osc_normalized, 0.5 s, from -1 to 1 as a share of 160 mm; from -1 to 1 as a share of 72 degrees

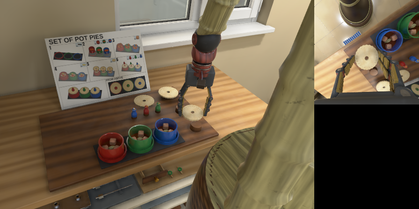R 487 -56 115, 1 0 -100, 41 91 0, 79. Base. Camera -113 337 651, 74 -31 -59, -34 -94 6

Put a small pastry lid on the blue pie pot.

[-0.026, 0.588, -0.063, -0.002, 0.001, 0.000, -0.18, 0.000, 0.000, 0.000]
